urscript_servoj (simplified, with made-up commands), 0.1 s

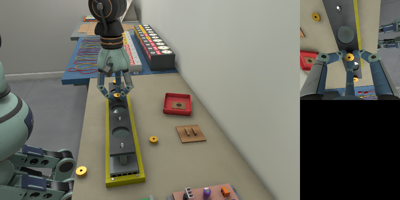R joints 35 12 121 9 39 -163, 310 -227 104, 1 -1 -100, -52 85 -1, 19, tips 0 -18 146, 14 8 146, -15 8 146. Torso joints 197. Base. Camera 142 -744 414, 41 75 -52, 88 -47 1
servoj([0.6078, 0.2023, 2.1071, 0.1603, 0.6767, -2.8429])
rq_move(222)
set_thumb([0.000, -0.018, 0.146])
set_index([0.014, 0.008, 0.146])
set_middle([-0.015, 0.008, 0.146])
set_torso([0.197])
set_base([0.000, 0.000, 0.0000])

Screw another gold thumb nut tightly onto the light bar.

servoj([0.6073, 0.2043, 2.1075, 0.1595, 0.6747, -2.3791])
rq_move(248)
set_thumb([0.000, -0.007, 0.140])
set_index([0.001, -0.002, 0.138])
set_middle([-0.001, -0.002, 0.138])
